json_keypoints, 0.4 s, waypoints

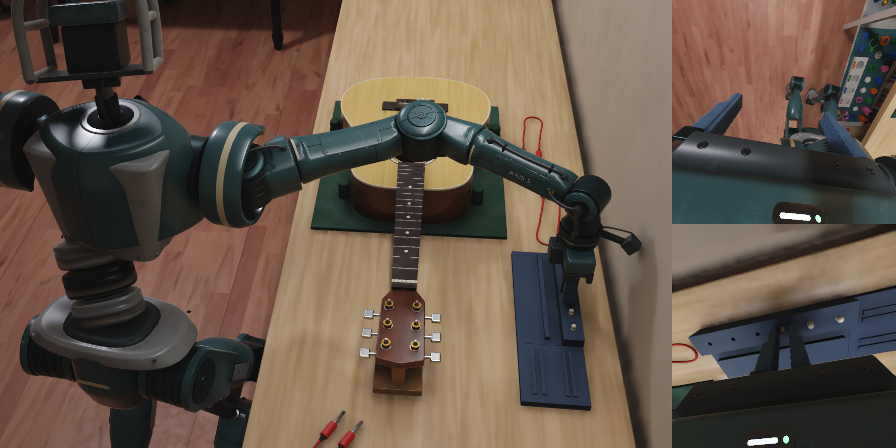R 111 -789 44, -1 0 -100, -98 -18 1, 15. L 308 281 344, 0 0 -100, 0 -100 0, 110. Base. Camera -1027 -720 1119, 73 23 -65, 28 -96 -2
{"right": {"points": [111.7, -789.0, 164.4, 128.1, -786.2, 44.3, 93.7, -792.3, 44.6]}, "left": {"points": [307.7, 280.9, 463.9, 307.7, 215.9, 343.9, 307.7, 345.9, 343.9]}, "base": [0.0, 0.0, 0.000]}

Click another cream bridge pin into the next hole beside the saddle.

{"right": {"points": [111.7, -789.4, 162.8, 128.2, -786.7, 42.7, 93.9, -792.9, 42.9]}, "left": {"points": [307.6, 280.9, 463.9, 307.7, 215.9, 343.9, 307.6, 345.9, 343.9]}, "base": [0.0, -0.2, 0.000]}
